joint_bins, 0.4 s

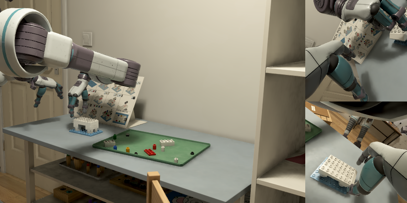R joints 99 24 -81 80 107 -103 -111, 669 -38 99, 1 0 -100, -98 18 -1, 49, tips 21 10 153, 22 105 155, 9 54 90. L joints 77 52 -67 129 13 -74 40, 679 148 142, 40 26 -88, -84 48 -24, 119, tips 22 14 152, 30 -130 154, 6 -130 154. Torso joints 430. Camera -1048 -1081 567, 92 34 -20, 35 -94 3

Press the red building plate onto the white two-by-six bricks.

128 128 128 128 128 128 128 108 128 127 128 127 131 128 128 128 129 128 128 128 128 128 128 128 255 128 128 128 128 128 128 128 128 128 128
